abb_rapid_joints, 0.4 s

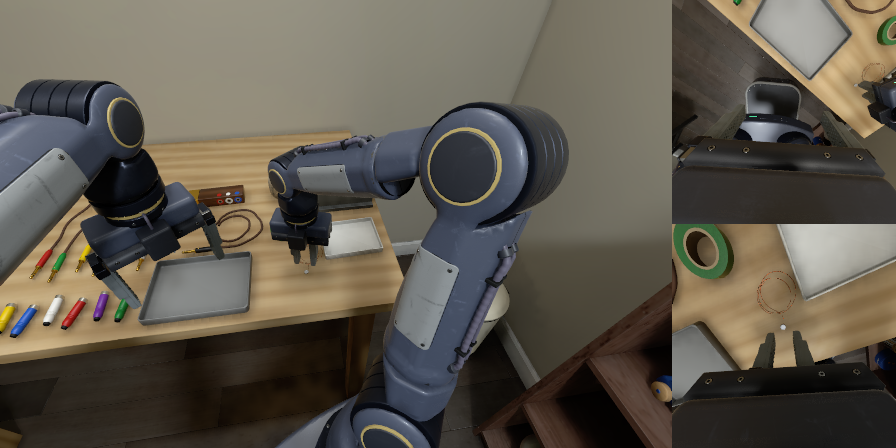R joints -19 8 -26 110 -19 62 -125, 381 -291 54, 0 0 -100, -79 -62 0, 25. L joints -58 32 -13 70 -7 93 46, 371 -68 218, 0 0 -100, 0 -100 0, 110. Torso joints 352. Camera 32 -57 569, 52 -48 -70, -68 -73 0
T_ROB_R: MoveAbsJ [-19.5,7.9,-25.8,109.6,-19.0,62.4,-125.4], vmax, fine, tool0;
T_ROB_R: g_MoveTo 25.0;
T_ROB_L: MoveAbsJ [-57.8,31.8,-12.9,70.2,-7.1,93.3,46.4], vmax, fine, tool0;
T_ROB_L: g_MoveTo 110.0;
Set_torso [352.1];

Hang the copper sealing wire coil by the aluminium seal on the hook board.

T_ROB_R: MoveAbsJ [-18.8,9.2,-25.9,111.0,-18.8,59.7,-125.5], vmax, fine, tool0;
